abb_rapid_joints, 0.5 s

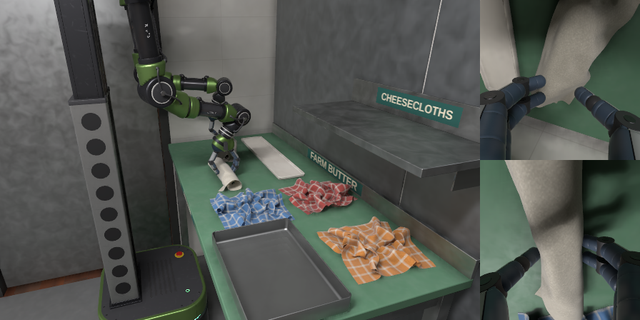R joints -16 -2 76 10 -111 16, 348 -127 838, 4 0 -100, 100 1 4, 49, tips 0 -32 145, 12 33 147, -12 34 147. L joints -13 -3 88 -2 -110 14, 425 174 894, 29 13 -95, -96 3 -29, 35, tips 0 27 146, 12 -26 147, -12 -25 147. Torso joints 827. Base. Camera 36 -1312 1393, 28 88 -39, 95 -31 -1
T_ROB_R: MoveAbsJ [-16.0,-2.2,76.4,10.2,-110.7,16.0], vmax, fine, tool0;
T_ROB_R: g_MoveTo 48.6;
T_ROB_R: Set_thumb [0.0,-32.4,145.3];
T_ROB_R: Set_index [11.5,32.9,146.7];
T_ROB_R: Set_middle [-11.5,33.8,146.8];
T_ROB_L: MoveAbsJ [-12.6,-3.1,88.4,-1.7,-109.5,14.5], vmax, fine, tool0;
T_ROB_L: g_MoveTo 34.8;
T_ROB_L: Set_thumb [0.0,26.6,145.6];
T_ROB_L: Set_index [11.5,-25.5,146.5];
T_ROB_L: Set_middle [-11.5,-25.0,146.7];
Set_torso [827.4];
Set_base [0.0,0.0,0.0];

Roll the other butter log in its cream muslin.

T_ROB_R: MoveAbsJ [-16.0,-2.2,76.1,10.1,-110.5,16.0], vmax, fine, tool0;
T_ROB_R: g_MoveTo 33.9;
T_ROB_R: Set_thumb [0.0,-18.3,142.4];
T_ROB_R: Set_index [11.5,22.0,144.9];
T_ROB_R: Set_middle [-11.5,21.7,144.6];
T_ROB_L: g_MoveTo 34.7;
T_ROB_L: Set_thumb [0.0,26.3,145.7];
T_ROB_L: Set_index [11.5,-25.9,146.7];
T_ROB_L: Set_middle [-11.5,-25.6,146.8];
Set_base [0.1,0.0,0.0];
